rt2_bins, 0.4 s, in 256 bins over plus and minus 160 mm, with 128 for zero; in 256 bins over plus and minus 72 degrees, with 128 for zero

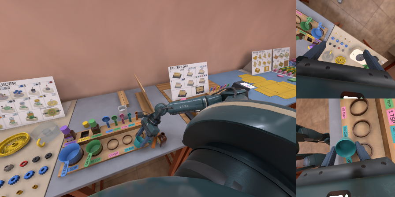R 345 -205 57, 5 65 -76, 96 -24 -14, 55. L 420 332 401, -1 0 -100, 0 100 0, 110. Base. Head -40 38. Camera 96 -55 567, 61 -50 -61, -64 -77 0

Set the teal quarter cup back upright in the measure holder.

0 136 132 146 120 129 109 149 128 128 128 128 128 128 0 128 128 128 128 128
